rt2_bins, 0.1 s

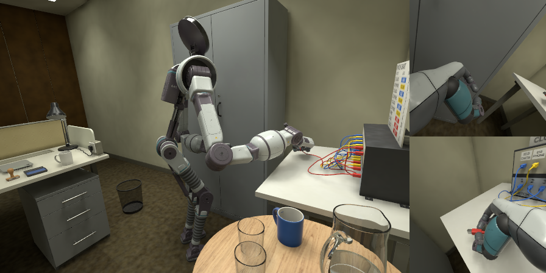R 648 -379 810, 26 62 -74, 93 -37 2, 0, tips 24 44 133, 27 72 135, 9 54 80. L 346 -118 756, 68 -54 -49, -61 -79 1, 5, tips 24 -40 133, 26 -77 135, 8 -54 93. Base. Camera -305 -1346 1251, 30 92 -24, 94 -33 -7

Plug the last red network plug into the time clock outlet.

0 124 120 142 127 128 112 255 128 128 128 128 128 128 128 130 128 128 128 128 128 128 128 244 128 128 128 128 128 128 128 128 128 128 128 128
